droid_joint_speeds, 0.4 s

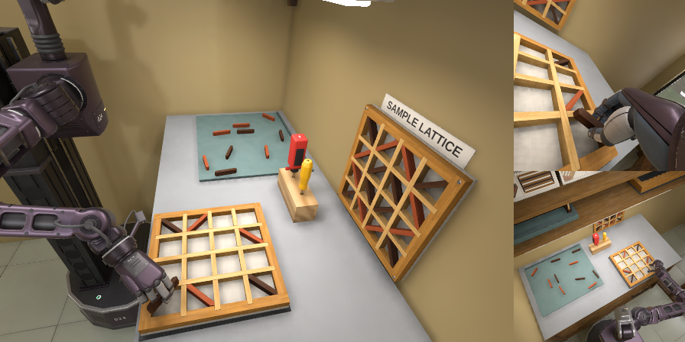R joints 107 115 -121 109 31 -45 69, 330 -579 59, 20 -14 -97, 67 -70 24, 8, tips 12 29 105, 20 49 105, 5 50 105, -8 35 48, -18 34 44. Torso joints 635. Base. Camera 440 -889 614, 19 77 -61, 98 -21 5

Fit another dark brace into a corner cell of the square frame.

[0.10, 0.00, -0.17, 0.00, -0.23, 0.01, 0.19, 1.00, 0.000, 0.000, 0.000, 0.000, 0.000, 0.000, 0.000, 0.000, 0.000, 0.000, 0.000, 0.000, 0.000, 0.000, 0.000, 0.000, 0.000, 0.000, 0.000]
